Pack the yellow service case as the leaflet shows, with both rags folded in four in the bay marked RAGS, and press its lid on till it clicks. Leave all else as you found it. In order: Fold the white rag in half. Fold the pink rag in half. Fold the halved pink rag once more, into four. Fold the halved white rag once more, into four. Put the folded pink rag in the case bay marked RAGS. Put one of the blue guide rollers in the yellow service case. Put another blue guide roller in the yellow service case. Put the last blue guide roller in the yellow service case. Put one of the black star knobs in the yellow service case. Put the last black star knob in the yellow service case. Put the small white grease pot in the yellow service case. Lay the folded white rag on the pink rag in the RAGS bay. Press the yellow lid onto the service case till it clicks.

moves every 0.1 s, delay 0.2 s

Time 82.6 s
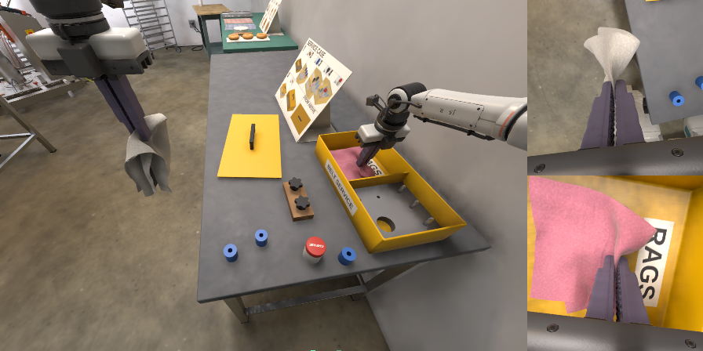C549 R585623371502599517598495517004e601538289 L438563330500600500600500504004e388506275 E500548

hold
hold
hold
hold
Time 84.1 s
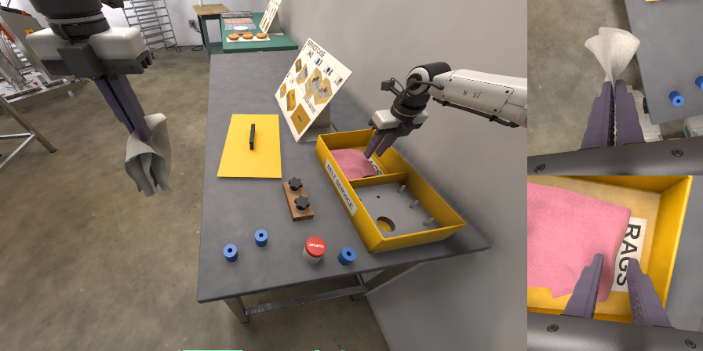C549 R591608371502598517598495517030e603530286 L438563330500600500600500504004e388506275 E500548

R465494476498500500500
R459500472498500500500
R457503469497500500500
R457503469497500501500e498492500
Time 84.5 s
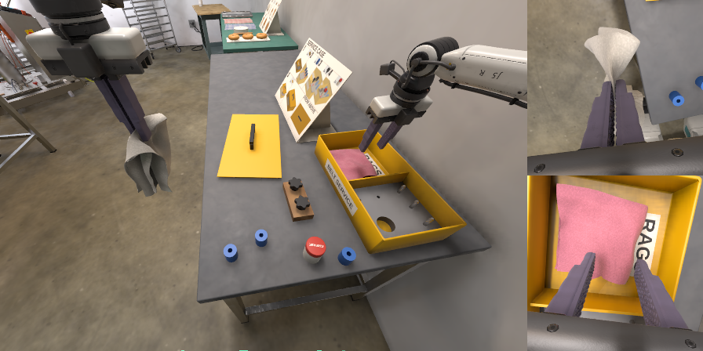C549 R579601363503599516598495517050e606526283 L438563330500600500600500504004e388506275 E500548

R456502470498500501500e495491502
R456501469498500501500
R457502469497500501500
R457501470497500501500
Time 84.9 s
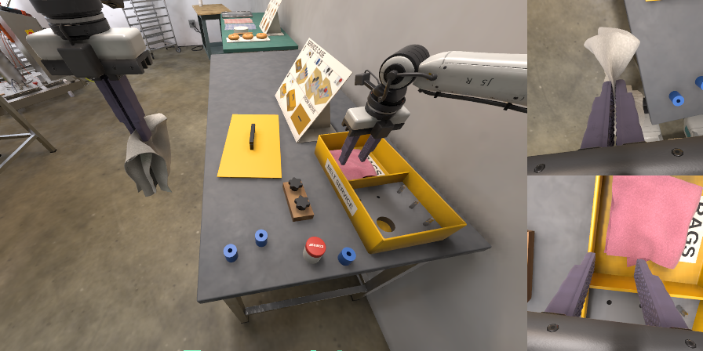C549 R560602350502599513599496517050e605523284 L438563330500600500600500504004e388506275 E500548

R457501470
R456500469498500500500
R456500469497500500500
R457501470497500501500e476493511
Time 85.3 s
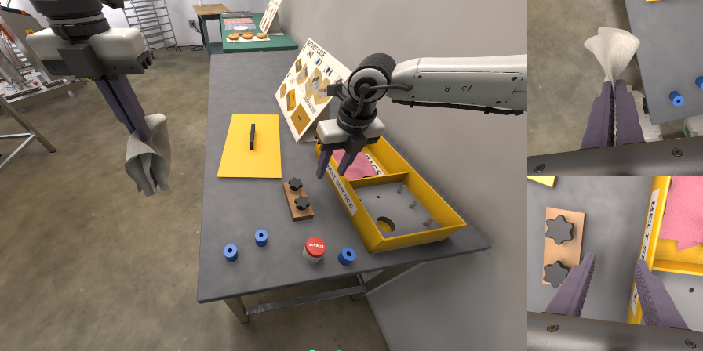C549 R538602335502599510599496517050e598521288 L438563330500600500600500504004e388506275 E500548

R457502469497500501500
R457501469
R457502469498500501500
R457503469497500501500
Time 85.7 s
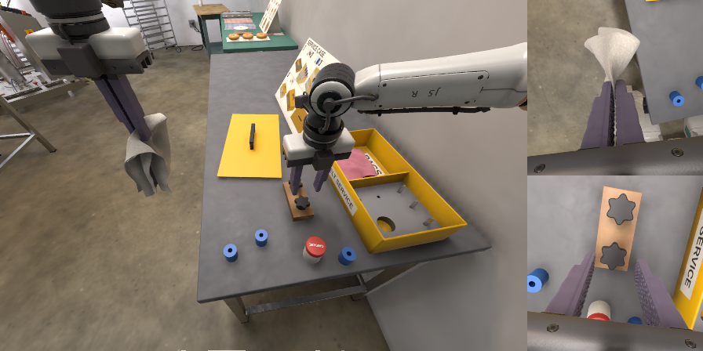C549 R519602322502600507599497516050e587518293 L438562329500600500600500504004e388506275 E500548

R457504470
R456504470498500501500
R457505470498500501500
R457505470498500501500
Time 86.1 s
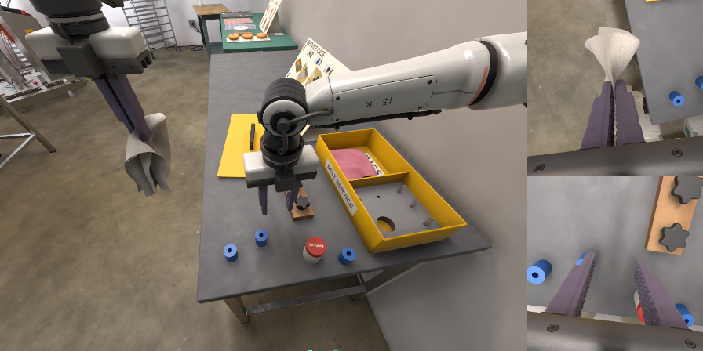C549 R502604310501600504599498516050e571518297 L438562330500600500600500504004e388506275 E500548

R457505470498500501500
R460505471498500501500
R475503482
hold
